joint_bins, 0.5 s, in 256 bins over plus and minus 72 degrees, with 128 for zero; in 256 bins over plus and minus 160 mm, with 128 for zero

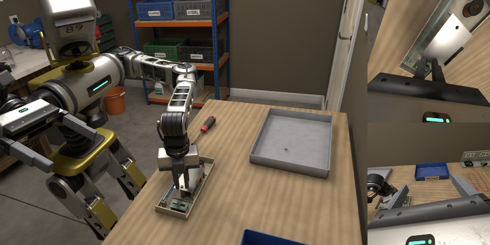R joints 83 120 -44 143 -88 53 27, 342 -359 345, 91 2 -42, 9 -99 14, 110. L joints 86 -8 -90 68 -94 89 -169, 427 -114 55, 0 0 -100, 91 41 0, 16. Torso joints 388. Base. Camera 719 -639 622, -38 77 -51, 91 39 -10

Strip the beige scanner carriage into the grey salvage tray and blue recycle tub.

128 128 128 128 128 128 128 255 128 128 128 128 128 128 129 0 128 128 128 128
